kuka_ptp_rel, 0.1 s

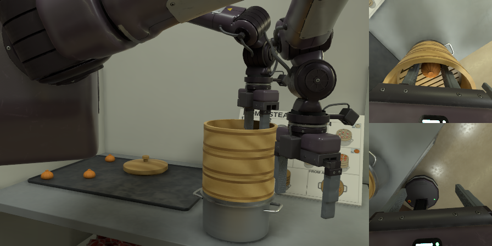R joints 113 39 -116 106 -75 14 154, 473 -178 182, 0 0 -100, 0 -100 0, 110. L joints 122 13 -126 82 -67 35 -21, 550 86 240, 0 0 -100, 4 -100 0, 49. Torso joints 765. Base. Camera 61 -628 400, 37 92 -15, 93 -38 1

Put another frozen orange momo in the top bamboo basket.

L: PTP_REL {A1 1.55, A2 -0.21, A3 0.27, A4 -0.56, A5 -1.35, A6 1.62, A7 -0.91}
